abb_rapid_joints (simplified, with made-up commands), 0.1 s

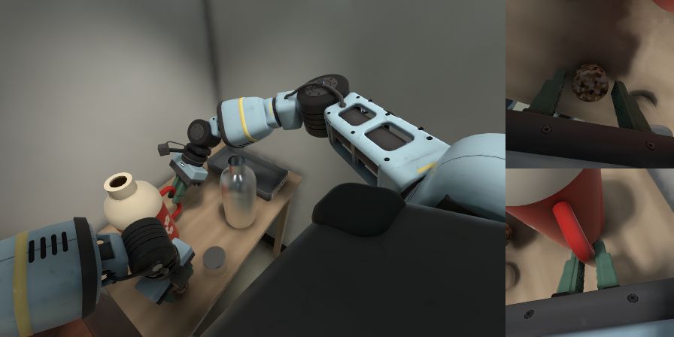R joints -63 145 66 74 141 -48 103, 597 -131 104, 0 66 -75, 100 0 0, 14. L joints 119 3 -118 98 -93 62 -65, 408 -27 33, 0 0 -100, 35 -94 0, 57. Torso joints 400. Base. Camera 176 -56 569, 53 -49 -70, -68 -73 0
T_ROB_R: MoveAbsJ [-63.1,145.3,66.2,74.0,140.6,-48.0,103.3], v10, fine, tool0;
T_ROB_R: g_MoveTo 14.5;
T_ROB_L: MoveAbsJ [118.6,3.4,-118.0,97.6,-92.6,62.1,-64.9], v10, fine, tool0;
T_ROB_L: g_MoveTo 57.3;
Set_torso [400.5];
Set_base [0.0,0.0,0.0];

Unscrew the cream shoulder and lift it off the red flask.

T_ROB_R: MoveAbsJ [-63.0,145.2,66.2,74.3,140.5,-47.7,103.3], v20, fine, tool0;
T_ROB_R: g_MoveTo 0.0;
T_ROB_L: MoveAbsJ [119.2,3.7,-117.5,98.2,-92.1,62.5,-64.8], v30, fine, tool0;
Set_base [0.0,0.1,0.0];
